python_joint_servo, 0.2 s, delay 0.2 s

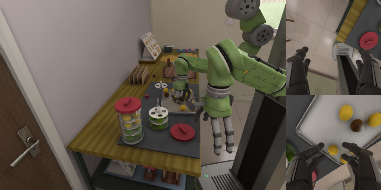R joints 10 -38 46 96 133 131 -84, 337 -243 78, 0 0 -100, -90 -44 0, 46, tips 18 -31 147, 18 31 147, -18 31 147, -18 -31 146. L joints 4 -44 94 68 105 165 -169, 402 222 245, 0 0 -100, 0 -100 0, 126, tips 18 74 147, 18 -74 147, -18 -74 147, -18 74 147. Torso joints 840. Base. Camera 646 591 632, -7 -87 -50, -99 13 -8
right.servo_j([0.181, -0.662, 0.795, 1.680, 2.319, 2.279, -1.464])
right.gripper.move(0.046)
right.move_thumb(0.018, -0.031, 0.147)
right.move_index(0.018, 0.031, 0.147)
right.move_middle(-0.018, 0.031, 0.147)
right.move_ring(-0.018, -0.031, 0.146)
left.servo_j([0.076, -0.761, 1.636, 1.187, 1.835, 2.873, -2.954])
left.gripper.move(0.126)
left.move_thumb(0.018, 0.074, 0.147)
left.move_index(0.018, -0.074, 0.147)
left.move_middle(-0.018, -0.074, 0.147)
left.move_ring(-0.018, 0.074, 0.147)
torso.move(0.840)
base.move(0.000, 0.000, 0.000)

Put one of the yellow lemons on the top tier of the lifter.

right.servo_j([0.180, -0.623, 0.721, 1.657, 2.379, 2.183, -1.405])
